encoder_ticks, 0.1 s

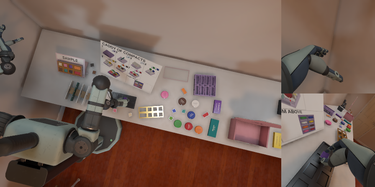R joints 97 2 19 125 67 29 128, 351 -299 41, 34 1 -94, 1 -100 0, 12, tips 13 22 105, 13 56 105, 5 38 52, -9 37 46. L joints 156 40 -7 132 -15 73 13, 545 344 396, 93 -20 -31, -32 -86 -40, 81, tips 13 10 103, 18 -89 104, 3 -89 105, -11 -90 102. Torso joints 824. Base. Camera 273 -441 1239, 12 3 -99, 22 -97 -1
3156,2075,2259,3473,2814,2378,3506,12,13,22,105,13,56,105,5,38,52,-9,37,46,3819,2499,1964,3553,1872,2878,2196,81,13,10,103,18,-89,104,3,-89,105,-11,-90,102,824,0,0,2048

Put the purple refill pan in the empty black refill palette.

3154,2079,2256,3469,2811,2381,3501,0,14,36,101,15,43,101,5,38,52,-9,37,46,3819,2499,1964,3553,1872,2878,2196,81,13,10,103,18,-89,104,3,-89,105,-11,-90,102,824,0,0,2048
